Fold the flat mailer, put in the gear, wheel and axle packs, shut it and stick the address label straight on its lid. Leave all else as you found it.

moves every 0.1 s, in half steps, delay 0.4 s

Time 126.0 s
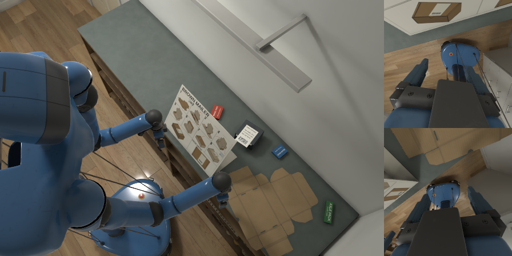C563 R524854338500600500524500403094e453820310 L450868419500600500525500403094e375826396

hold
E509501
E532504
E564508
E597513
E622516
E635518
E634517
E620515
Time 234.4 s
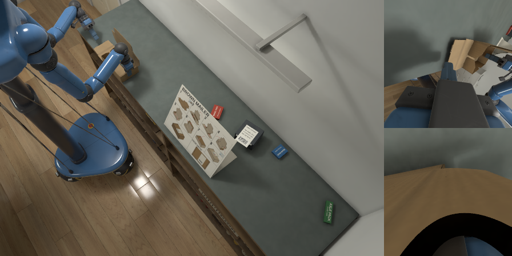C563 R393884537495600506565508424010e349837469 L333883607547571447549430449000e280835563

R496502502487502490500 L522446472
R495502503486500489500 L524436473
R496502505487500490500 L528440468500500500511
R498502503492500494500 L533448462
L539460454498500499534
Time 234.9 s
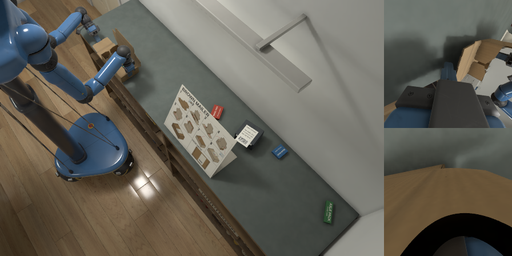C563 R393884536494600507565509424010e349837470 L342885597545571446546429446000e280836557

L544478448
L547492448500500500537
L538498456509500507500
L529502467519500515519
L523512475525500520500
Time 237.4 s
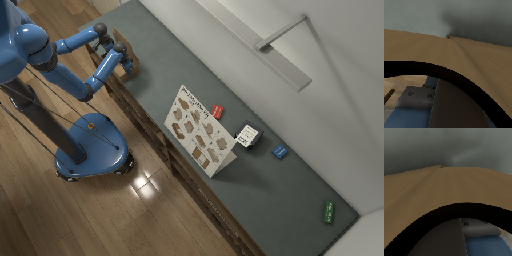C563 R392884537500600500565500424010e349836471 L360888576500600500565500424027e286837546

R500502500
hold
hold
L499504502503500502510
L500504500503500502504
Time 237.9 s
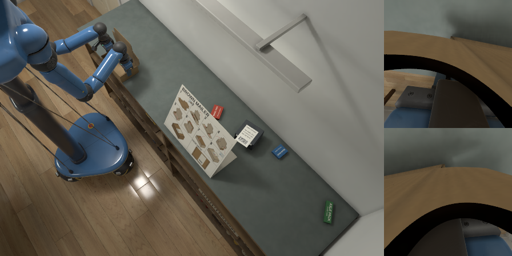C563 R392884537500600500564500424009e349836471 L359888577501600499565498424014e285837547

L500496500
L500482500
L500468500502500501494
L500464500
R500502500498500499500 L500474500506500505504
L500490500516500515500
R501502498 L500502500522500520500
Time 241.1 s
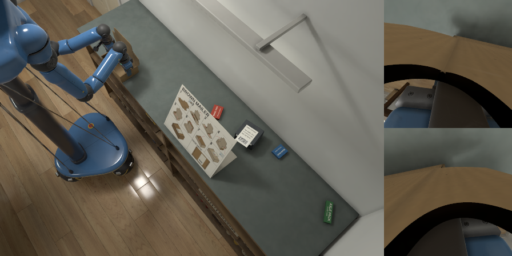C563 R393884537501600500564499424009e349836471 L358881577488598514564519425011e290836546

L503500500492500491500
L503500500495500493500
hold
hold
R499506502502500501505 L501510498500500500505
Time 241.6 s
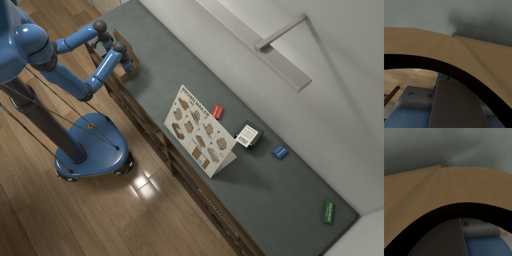C563 R393884537501600499564499424009e349836471 L359881577499600501565501424008e287837547

R499512502 L501518498
R499516502 L501526498
R499522502 L500536500
R499526502 L500544500
R500530500 L500542500497500500505
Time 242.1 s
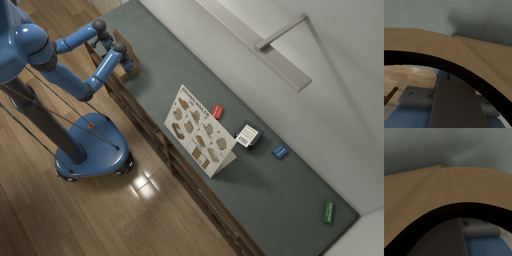C563 R393884537501600500564499423009e349836472 L359881577500600500565500424008e287837547

L500534500
hold
hold
hold
R500516500 L500516500
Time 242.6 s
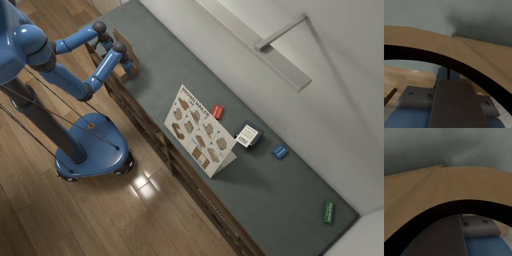C563 R393884537501600500564499423009e349836472 L359884577501600501565500424010e286837547

R500504500499498502510 L500504500498500503510
R500502500499498502509 L500502500499500502508
hold
L498502499
R497502500
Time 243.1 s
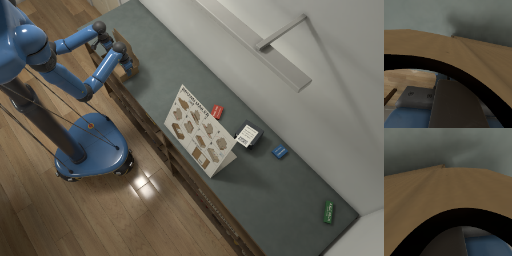C563 R393884537501600500564499424010e349837471 L359884577500600500565500424010e286837547

hold
R500494500 L500494500
R500460500 L500460500
R501432498 L499432502
R507452491 L493452509
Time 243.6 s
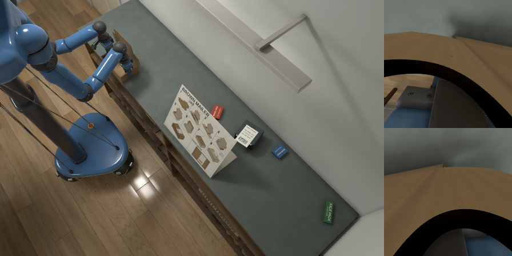C563 R392884537501600500565499424019e349836471 L359884577500600500565500424018e286837547

R514490483 L485492516
R510518487 L487520513
R505530497 L496530505
R501528498 L500526500
R501522498 L500524500
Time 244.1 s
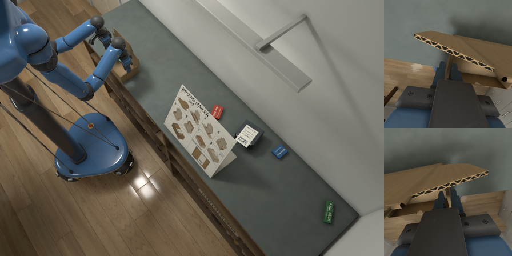C563 R394874535501600500565500424018e350836472 L357874579500600500565500424018e287837547

R501528498 L499528502
R501532498 L499534502
R501534498
hold
hold
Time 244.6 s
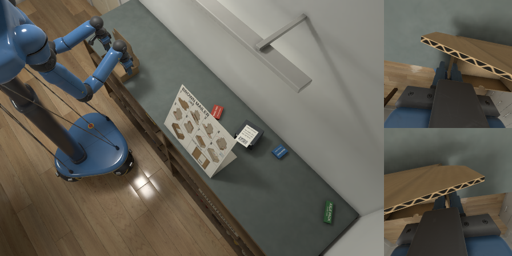C563 R394877535501600501565500424019e349836471 L357877579502600500565499424018e286837547

R500504497504502498500 L499508502502500501500
R501476496511502496503 L497482500505500494500
R505458494520500490500 L494466498506498482500
R506454487526500487519 L486460492507498475500
R523452475521502486500 L474458482507498478500
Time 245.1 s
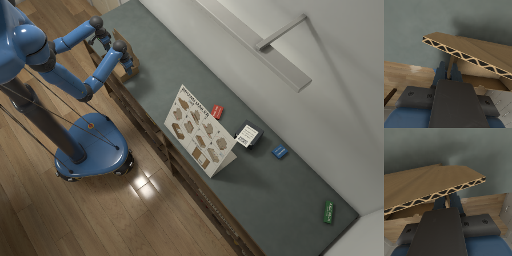C563 R394877534501600503564502424018e349837470 L357877579503600499564498424018e285837547

R548446469511502489533 L464456474505500484500
R569446468506502492500 L459454468
R580448469503502492523 L458456467
R581448475501502493500 L473472479
R575448485501502493505 L492492494500500500500
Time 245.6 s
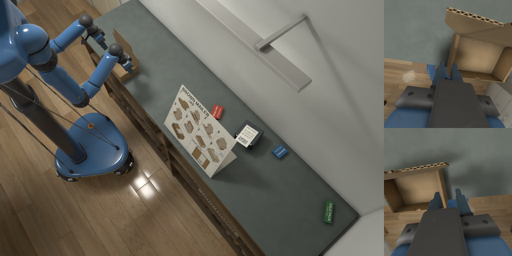C563 R400864529511597520564509424051e345838463 L351866576521598505564490424018e273838541

R570450512503502490500 L498500499
R567454540503502487500
R565456559503502487500
R565458566503502490500
R566460568504502488500
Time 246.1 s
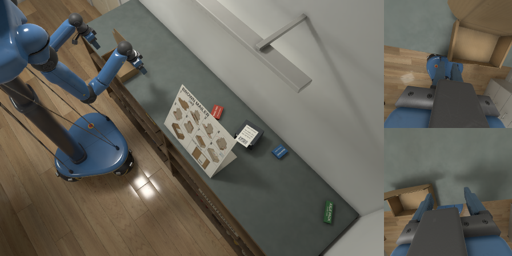C563 R422850525518596523564507423077e357835470 L346860571521598505564490424018e267838539

R566460568504502488500
R565458566504502488500
R560460560504502488500
R534476537
R510492513502500497500
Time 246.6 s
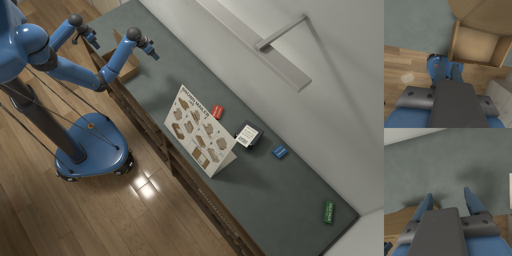C563 R440838543529592525563502422077e372827484 L345860571521598505564490424018e267838539

hold
hold
hold
hold
B500498500
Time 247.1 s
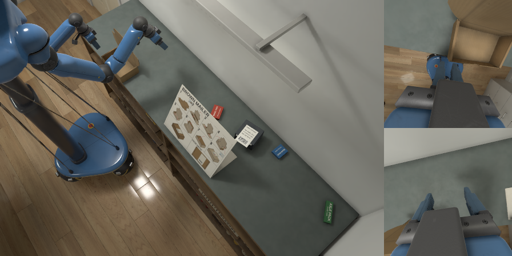C563 R449832552534590527562500422077e378822491 L345860571521598505564490424018e267838539

B500495500
B501491500
B502486500
B502480500
B502475500
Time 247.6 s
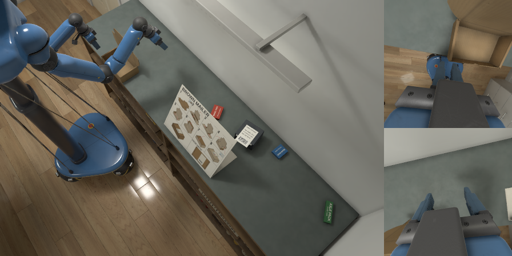C563 R449832551534590527562500422077e378822490 L346860571521598505564490424018e268838538

B502471500
B503466500
B504462500
B504459500
B504456500
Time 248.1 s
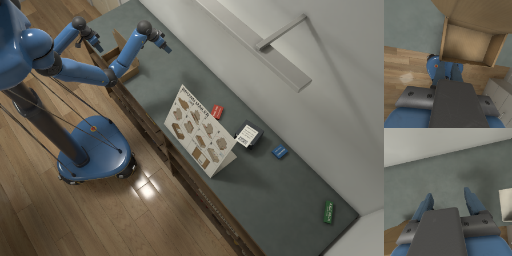C563 R457832542534590527562500422077e386822481 L354860562521598505564490424018e276838530

B504452500
B505448500
B505444500
B505442501
B505440501
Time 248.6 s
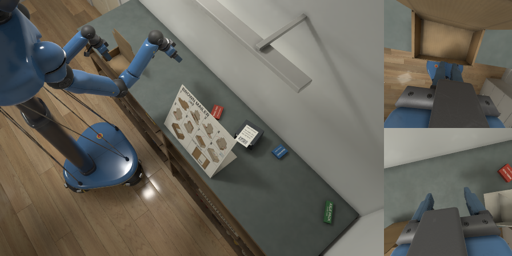C563 R473832525534590527562500422077e403822464 L370860545521598505564490424018e292838512

B505439500
B506437500
B506435500
B506434500
B506433500
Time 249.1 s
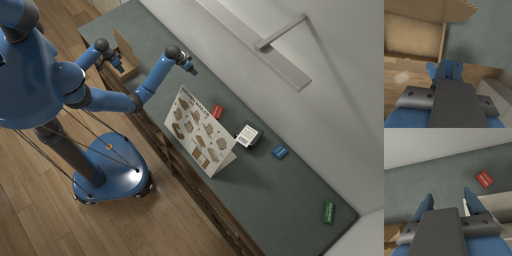C563 R496832501534590527562500422077e425822440 L393860521521598505564490424018e315838488

B506434500
B506434500
B506434500
B506435501
B505437500
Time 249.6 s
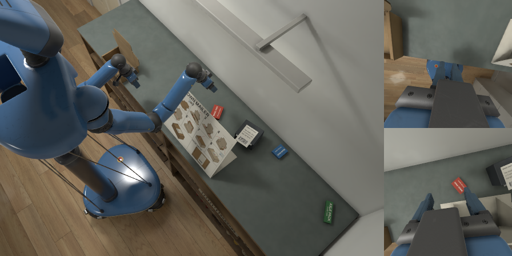C563 R521832474534590527562500422077e450822413 L418860494521598505564490424018e340838461

B505438500
B505440500
B506443500
B505445500
B505448500
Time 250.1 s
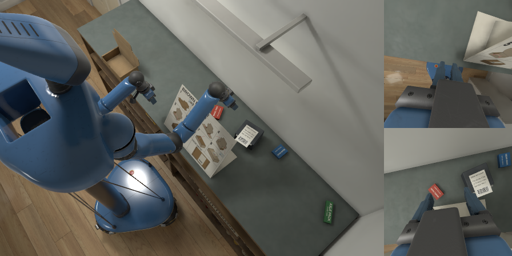C563 R546832448534590527562500422077e475822386 L443860467521598505564490424018e365838435

B504452500
B504456500
B504459501
B504462501
B503467500
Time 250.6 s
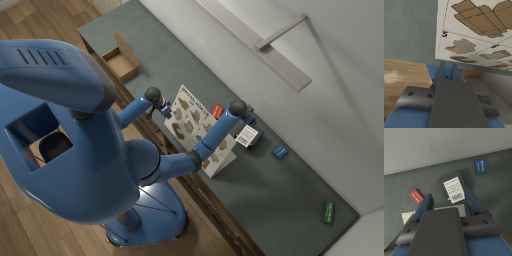C563 R567833426534590527562500422077e496822365 L464860445521598505564490424018e385838413

B502472499
B502476500
B502481500
B501486500
B500491500
